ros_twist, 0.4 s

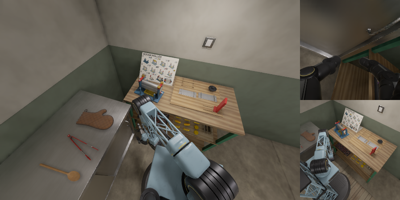R 349 471 562, 29 79 -54, 80 11 59, 44, tips 0 -34 176, 30 125 157, 0 33 178, -30 120 161. Base. Head 17 52. Camera 12 247 1688, 59 17 -79, 29 -96 1

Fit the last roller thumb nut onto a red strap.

twist: {linear: {x: 0.000, y: 0.000, z: -0.092}, angular: {x: 0.00, y: 0.00, z: 0.00}}
gripper: {position: 0.044}
thumb: {thumb_x: 0.000, thumb_y: 0.000, thumb_z: 0.000}
index: {index_x: 0.000, index_y: 0.000, index_z: 0.000}
middle: {middle_x: 0.000, middle_y: 0.000, middle_z: 0.000}
ring: {ring_x: 0.000, ring_y: 0.000, ring_z: 0.000}
cmd_vel: {linear: {x: 0.000, y: 0.000}, angular: {z: 0.000}}
head: {pan: 0.00, tilt: 0.00}
